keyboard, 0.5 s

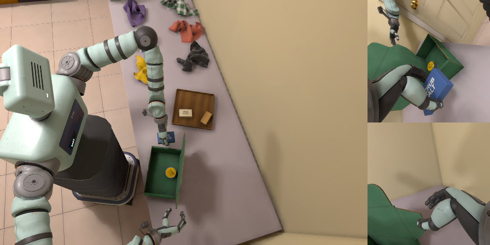R 66 977 40, 25 50 83, 96 0 -29, 36, tips 13 15 104, 18 64 105, 3 64 105. L 17 1074 399, 27 96 4, -12 -1 99, 50, tips 13 -8 105, 17 -71 105, 3 -71 105. Base. Camera 1180, 9 91 41, 99 -10 0

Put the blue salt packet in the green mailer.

R> s1 L> a9 f8 s91 e6 x15 thumb -2 0 0
